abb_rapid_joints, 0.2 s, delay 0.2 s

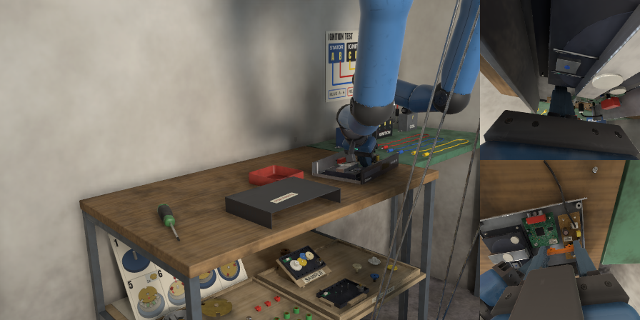R joints 7 9 94 0 -103 -16, 486 -262 77, 0 0 -100, 16 -99 0, 52. L joints -43 16 67 25 -57 -47, 430 -214 24, 10 -57 -82, 99 16 0, 0. Torso joints 734. Base. Camera -465 1035 427, 76 -61 -24, -63 -77 -4
T_ROB_R: MoveAbsJ [6.5,8.8,94.2,-0.1,-103.1,-15.6], vmax, fine, tool0;
T_ROB_R: g_MoveTo 51.7;
T_ROB_L: MoveAbsJ [-42.7,16.1,67.3,24.9,-56.8,-46.9], vmax, fine, tool0;
T_ROB_L: g_MoveTo 0.0;
Set_torso [733.6];
Set_base [0.0,0.0,0.0];

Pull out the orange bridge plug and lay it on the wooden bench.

T_ROB_R: MoveAbsJ [6.6,9.1,93.5,-0.1,-102.9,-15.7], vmax, fine, tool0;
T_ROB_R: g_MoveTo 41.8;
T_ROB_L: MoveAbsJ [-42.8,16.3,66.3,24.9,-56.3,-47.0], vmax, fine, tool0;
T_ROB_L: g_MoveTo 0.3;
Set_base [0.0,-0.1,0.0];
